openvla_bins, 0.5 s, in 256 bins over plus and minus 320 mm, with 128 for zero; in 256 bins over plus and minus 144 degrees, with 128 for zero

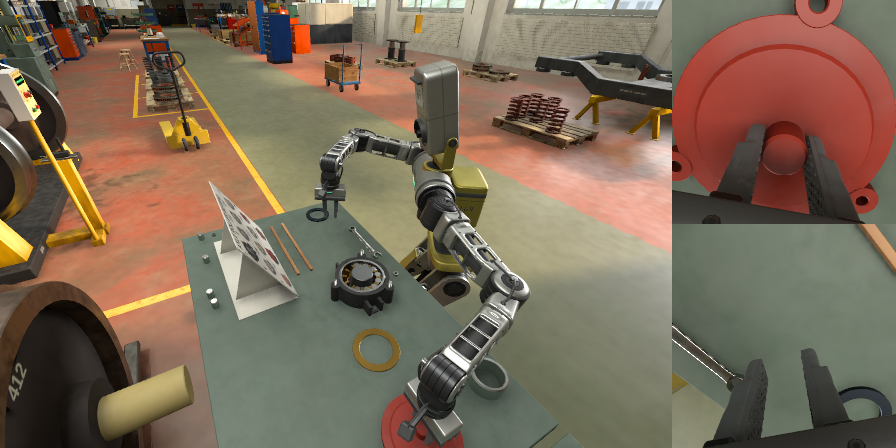R -21 -38 1183, -1 82 58, -100 -5 7, 28. L 188 441 666, 0 82 58, -46 -51 72, 31. Base. Camera 774, 0 -82 -58

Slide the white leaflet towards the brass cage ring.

128 128 128 128 128 128 65 128 127 128 128 128 128 116 128 128 128
